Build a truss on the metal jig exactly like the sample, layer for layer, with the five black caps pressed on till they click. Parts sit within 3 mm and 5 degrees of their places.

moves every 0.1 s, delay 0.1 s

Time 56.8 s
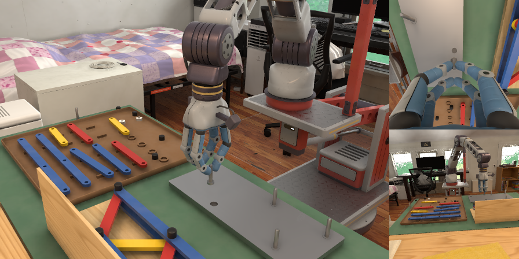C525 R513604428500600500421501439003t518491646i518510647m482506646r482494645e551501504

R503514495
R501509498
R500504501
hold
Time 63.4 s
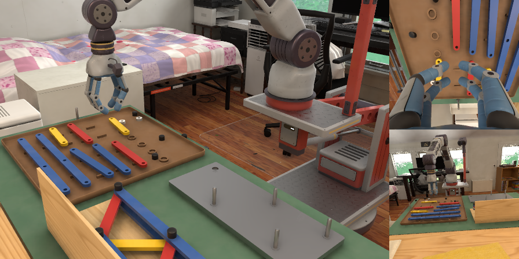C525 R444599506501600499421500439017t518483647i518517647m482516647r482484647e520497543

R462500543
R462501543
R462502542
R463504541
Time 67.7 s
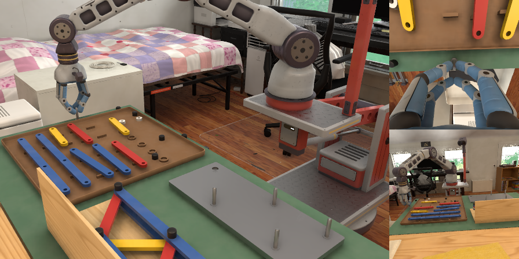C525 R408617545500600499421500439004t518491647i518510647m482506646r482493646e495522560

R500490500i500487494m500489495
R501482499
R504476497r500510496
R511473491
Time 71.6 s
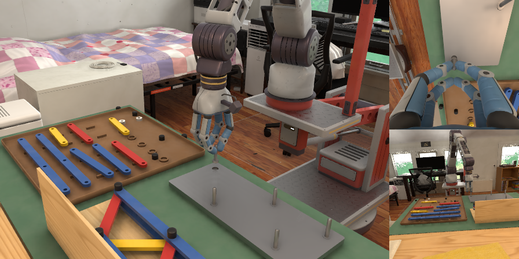C525 R516609464501600500421500439003t518491647i518510647m482505646r482493646e555485524

R500504500
R500505500
R500506500
R500506500
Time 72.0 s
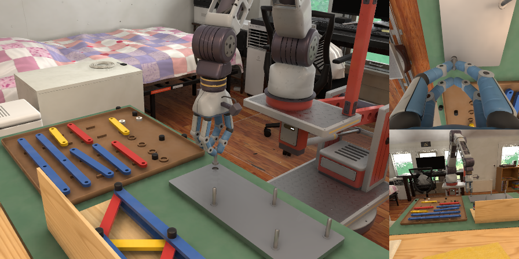C525 R516611464501600500421500439003t518491647i518510647m482505646r482493646e554485523

R500506500
R500506500
R500506500
R500506500
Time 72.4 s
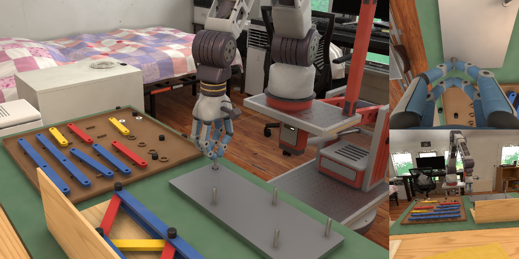C525 R516613464501600500421500439003t518491647i518510647m482505646r482493646e553486522

R500505500
R500504500
R500503500
hold
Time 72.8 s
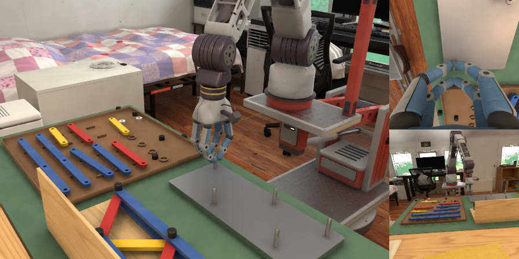C525 R516615464500600500421500439003t518491647i518510647m482505646r482493646e553487521

R500500500
hold
R500500500
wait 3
Rt500507497i500491497m500493497r500507497
Rt500502499i500497499m500498499r500502499
Rt500499500i500501500m500501500r500499500
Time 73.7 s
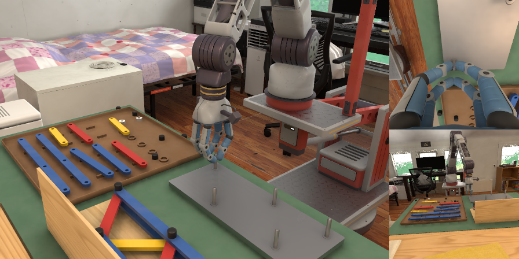C525 R516615464501600500421500439003t518491647i518510647m482505646r482493646e553487521

hold
Rt500499500m500501500r500499500
Rt500499500i500501500r500499500
Rt500496500i500503500m500503500r500497500
Rt500494500i500507500m500509500r500493500
Ri500505499
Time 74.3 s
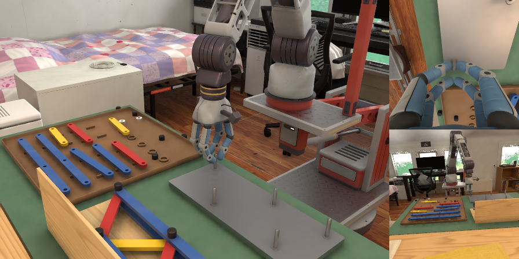C525 R516615464501600500421500439008t518488647i518512647m482507646r482491646e553487521

Ri500502500
Rr500497501
hold
Rm500501500
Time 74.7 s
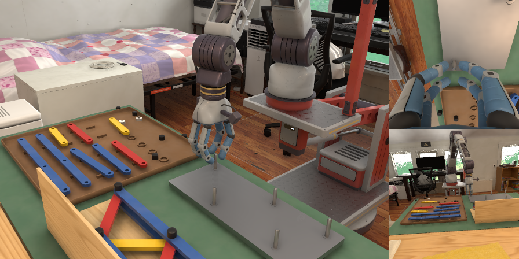C525 R516615464500600500421500439017t518483647i518516647m482516646r482484647e553487521

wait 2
R500496500t500499500i500502500m500502501r500498500
R500491500t500495500i500505500m500505501r500495500
R499485500t500494500i500506500m500506500r500494500
R497482500
R490484501
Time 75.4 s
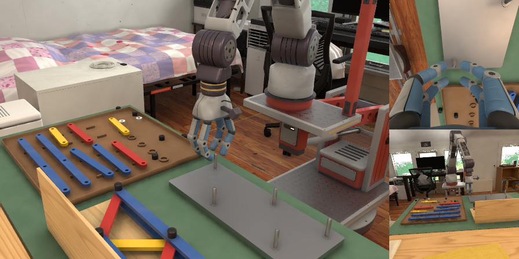C525 R516612464500600500421500439025t518479647i518520647m482520647r482480647e554486523

R482488501500499500500
R471491501
R463493502500498500500
R455495503
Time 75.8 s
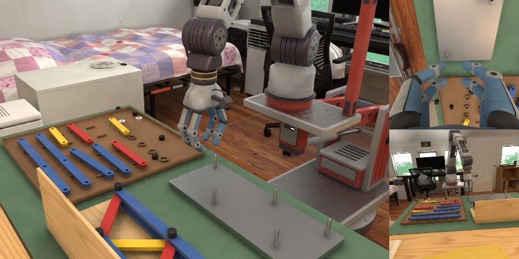C525 R507606465500600499422500438029t518477647i518522647m482522647r482477647e550486525

R450496503501498500500
R447498503501498500500
R446500502500497500500
R446500503
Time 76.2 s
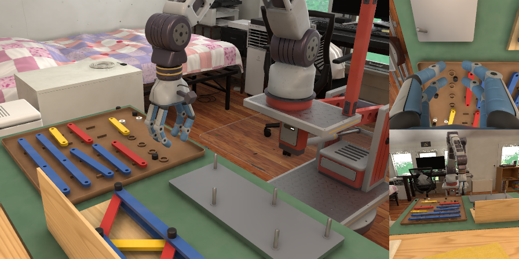C525 R488604466501600500423501436029t518477647i518522647m482522647r482477647e541491524

R446501503500498501500
R446502503500498501500
R447504502500498501500
R448506502500498501500
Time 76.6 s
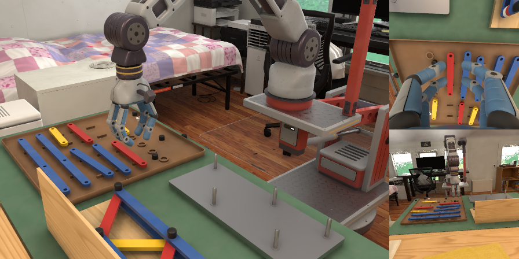C525 R466604467501600500426501433029t518477647i518522647m482522647r482477647e529501523

R451508502500497501500
R458512503
R467515502499499500500
R478518501500499500500
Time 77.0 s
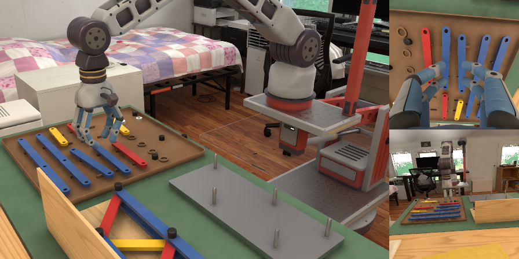C525 R445608468501600500428501431029t518477647i518522647m482523647r482477647e516514521

R488518500500499501500
R496514500
R499509500
R500505500
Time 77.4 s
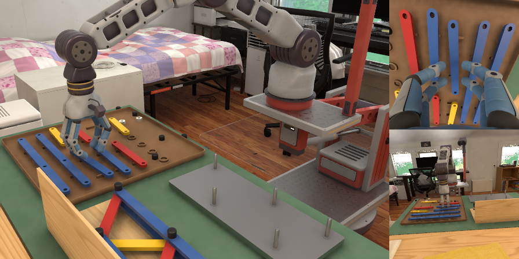C525 R439615469501600500429500430029t518477647i518522647m482523647r482477647e511522520

hold
hold
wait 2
R500501500
R500502500
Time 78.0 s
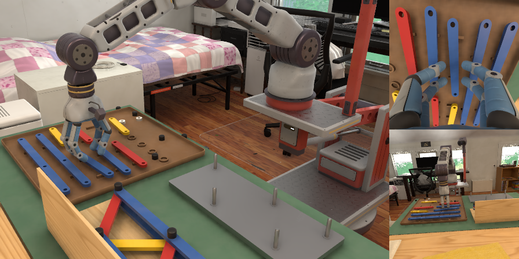C525 R439616469500600500429500430029t518477647i518522647m482523647r482477647e511522520

R500504500
R500505500
R500506500
R500506500500499500500
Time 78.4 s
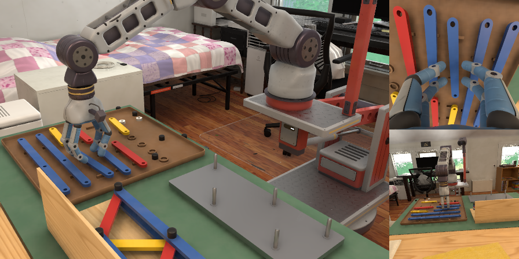C525 R439617469500600500429500430029t518477647i518522647m482523647r482477647e511523520

R500506500
R500506500
R500506500
R500506500
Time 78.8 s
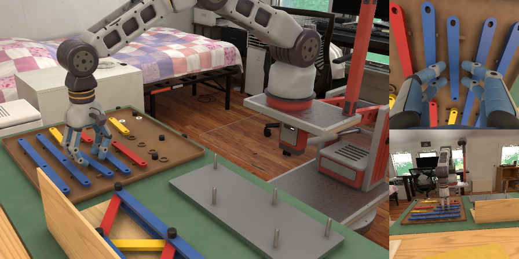C525 R439620469500600500429500429029t518477647i518522647m482523647r482477647e510524520

R500505500
R500503500
hold
hold
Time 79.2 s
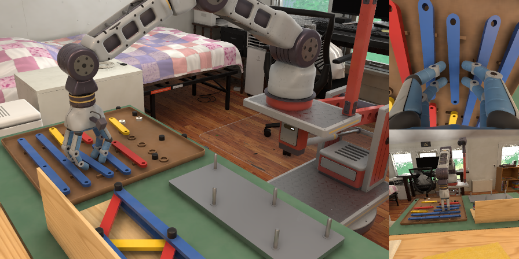C525 R439622469500600500429500429029t518477647i518522647m482523647r482477647e510525520

R500500499t500503500i500497500m500498500r500503500
Rt500506500i500494500m500495500r500506500
Rt500506500
Rt500506500i500494500m500495500r500506500
Rt500506500i500494500m500495500r500506500
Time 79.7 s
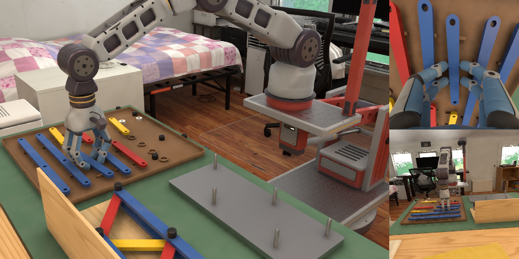C525 R439622468500600500429500429019t518483647i518518647m482518647r482482647e510525519

Rt500501499i500499499m500495500r500506499
Rt500504498i500494497m500495498
Rt500508496i500487494m500489495r500511495
Rt500513495i500482493m500484493r500517492
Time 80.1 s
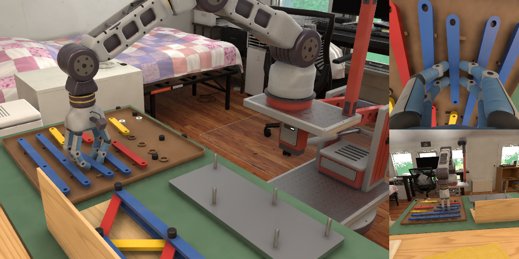C525 R439622468500600500429500429017t518484647i518517647m482517647r482484648e510525520

Rt500513495i500482493m500484493r500518492
hold
Rr500516493
hold
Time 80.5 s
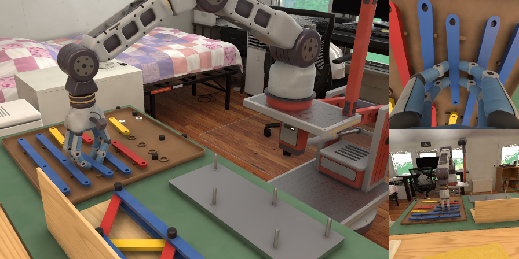C525 R439622468500600500429500429015t518485646i518516646m482516646r482485647e510525519

hold
R500496500
R500490500
R501481500
R503475499500501500500
R509470494
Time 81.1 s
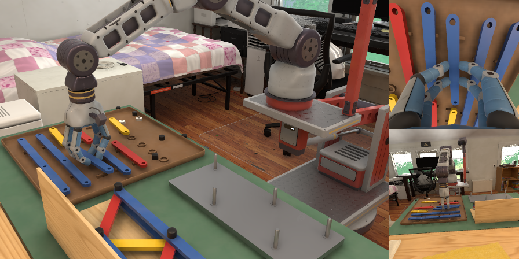C525 R439617468500600500429500429015t518485646i518516646m482516646r482485647e512521520

R517468489500501499500
R527470482500501499500
R536475476500502500500
R542482472
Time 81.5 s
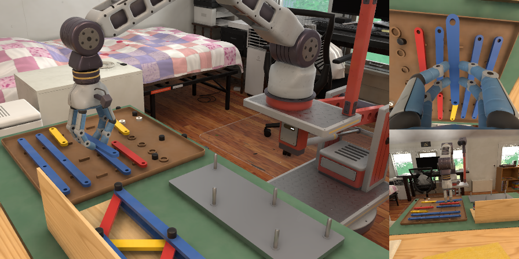C525 R448604463501600499428500431015t518485646i518516646m482516646r482485647e519513519

R545488470500502500500
R547494469
R548496468500501499500
R547499469500502499500
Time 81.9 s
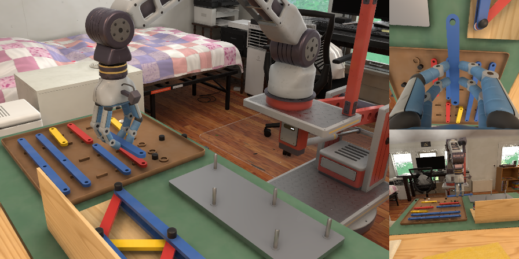C525 R467600450500600500426500432015t518485646i518516646m482516646r482485647e530507513

R547500469
R548500469500501500500
R548500469500502500500
R547500469
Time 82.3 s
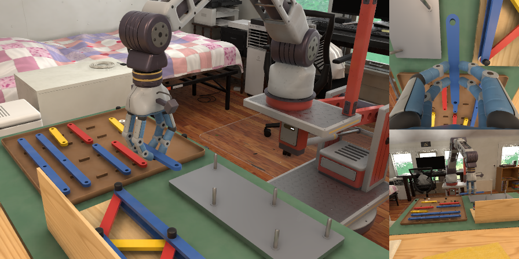C525 R487599437500600500425500434015t518485646i518516646m482516646r482485647e540505507

R547500468500501500500
R547500468500502500500
R547502469
R546504470500501499500
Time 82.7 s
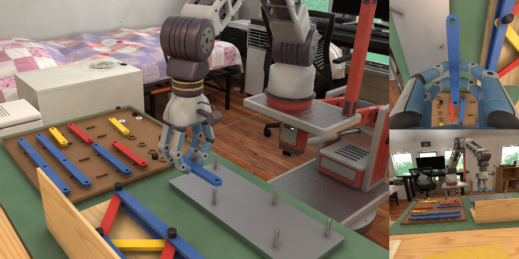C525 R506600423500600500423500436015t518485646i518516646m482516646r482485647e549506500

R544506471500501499500
R539508475500502499500
R532510479
R522513485
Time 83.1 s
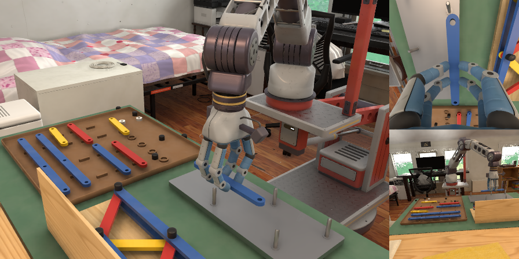C525 R522602413501600501422501438015t518485646i518516646m482516646r482485647e555509495

R513516491
R505513496
R501510499
R500505500
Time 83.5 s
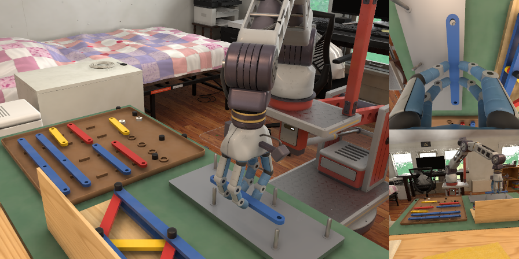C525 R529608408501600501422501438015t518485646i518516646m482516646r482485647e558513491

hold
hold
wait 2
R500500500500501501500
R500502500
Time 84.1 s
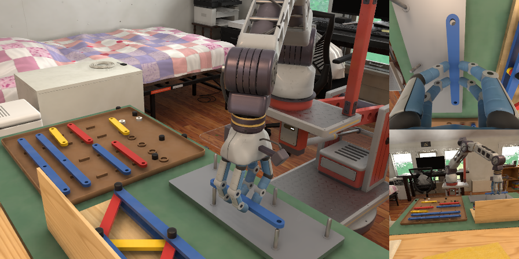C525 R529609408501600501422501438015t518485646i518516646m482516646r482485647e557513491

R500504500
R499505500
R500505500
R500506500
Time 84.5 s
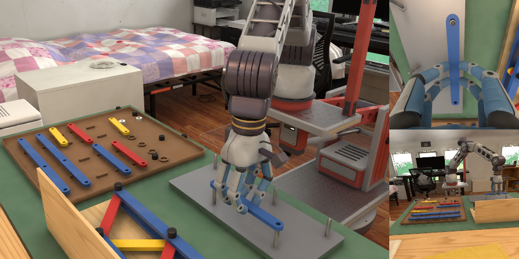C525 R529610408500600501421501439015t518485646i518516646m482516646r482485647e558514491

R500506500
R500506500
R500506500
R500507500
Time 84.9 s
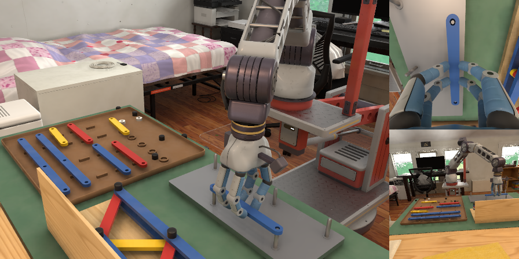C525 R529613408500600501421501439015t518485646i518516646m482516646r482485647e557514490

R500506500
R500506500
R500505500
R500506500
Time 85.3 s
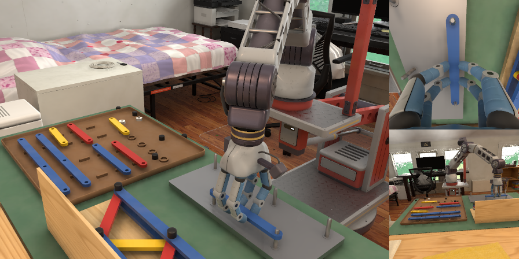C525 R529615408500600501421501439015t518485646i518516646m482516646r482485647e557516489

R500505500
R500506500i500483494m500483493r500517492
R500505500
R500506500
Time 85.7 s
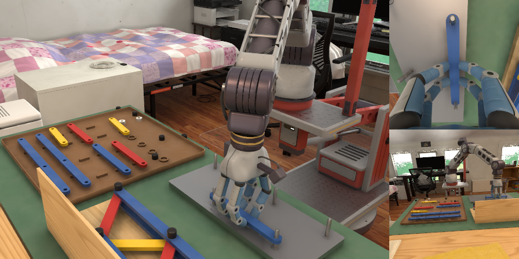C525 R529618408500600501421501439015t518485646i518516646m482516646r482485647e557516489

R500506500
R500506500
R500505500
R500505501
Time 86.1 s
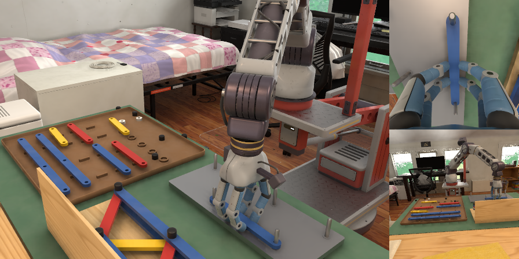C525 R529620408500600501421501439015t518485646i518516647m482516646r482485646e557518488

R500500500
hold
hold
hold
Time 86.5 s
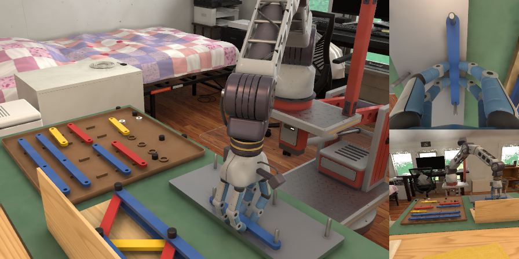C525 R528620408500600500421500439015t518485646i518516647m482516646r482485646e557518488

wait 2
R501500501t500506498i500491497m500491497r500509497
Rt500499500i500499500m500499500r500501500
Ri500501500m500501500r500499500
hold
Rt500500499i500501500m500501500r500500499
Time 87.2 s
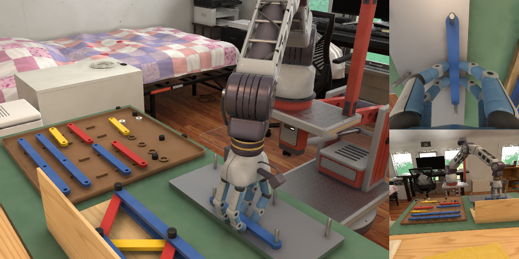C525 R529620408500600500421500439018t518483647i518517647m482518647r482484647e557517488

Rt500499500i500501500r500499500
Rt500495500i500505500m500504500r500495500
Rt500494500i500507500m500506500r500494500
Ri500507500m500505500
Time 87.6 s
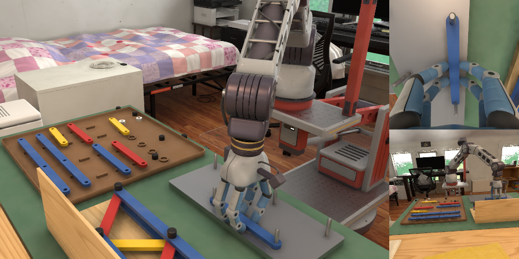C525 R529620408500600500421501439021t518482647i518519647m482519647r482482647e557517488

Rt500498500m500502500
hold
Rm500499500
Ri500501499
hold
Ri500499500
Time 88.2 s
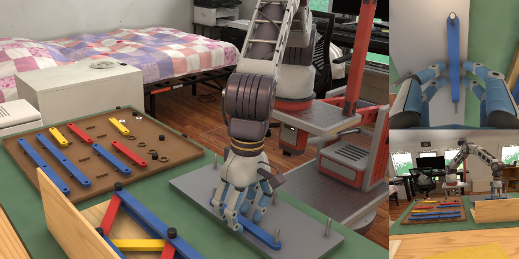C525 R529620408500600501421501439032t518477647i518525646m482523647r482477646e557517488

R500498500i500498500
R500494500i500498501
R499487500
R499480500
R494475503i500499500
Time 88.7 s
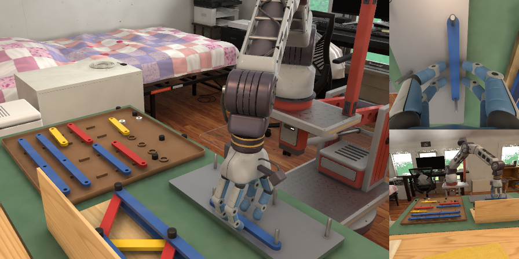C525 R529617408500600501421501439030t518477647i518524647m482523647r482477646e557515490

R487475507
R476479514
R467483519
R459487524
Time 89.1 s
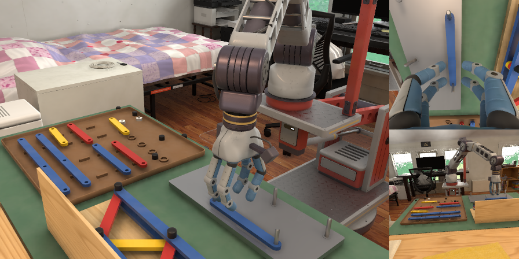C525 R523608411500600500421500439030t518477647i518523647m482523647r482477646e555511493

R455491527
R452495528
R452498528
R452499528500500500500
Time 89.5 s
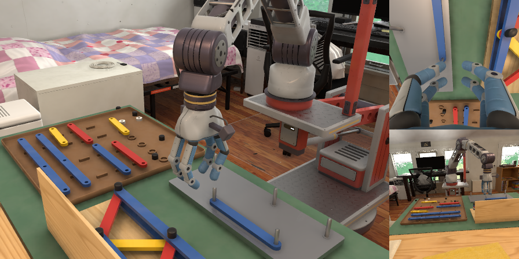C525 R502604424501600500421501439030t518477647i518523647m482523647r482477646e544508501

R452499528
R452500528
R452500528
R452500528
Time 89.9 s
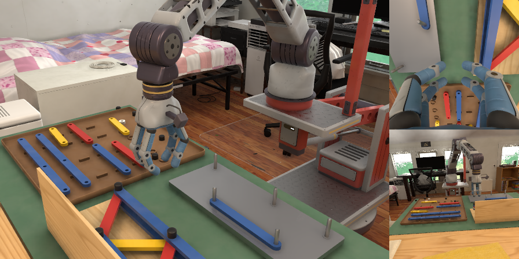C525 R482603436501600500421501439030t518477647i518523647m482523647r482477646e534509507

R452500528
R452500529
R452501529
R452501528
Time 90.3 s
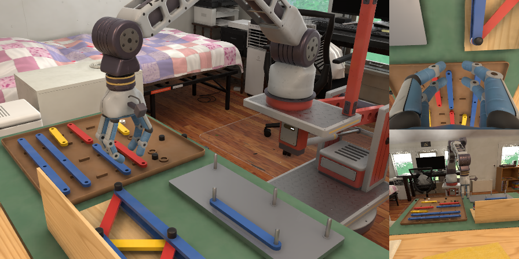C525 R465603446501600500421501439030t518477647i518523647m482523647r482477646e526512511

R452500528
R452501528
R452502528
R453505528
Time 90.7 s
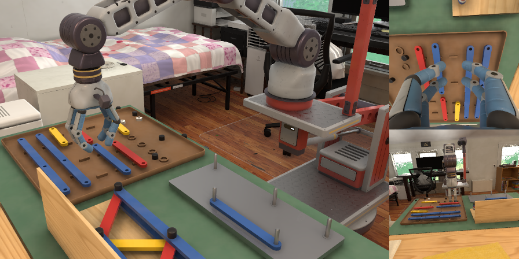C525 R445603459501600500421501439030t518477647i518523647m482523647r482477646e515520516

R454507528
R458511525
R464515521
R474518515
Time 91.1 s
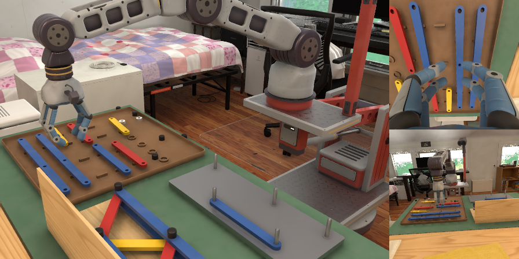C525 R424607471501600500421501438030t518477647i518523647m482523647r482477646e501539522

R484520509
R493518503
R497513501
R500507500
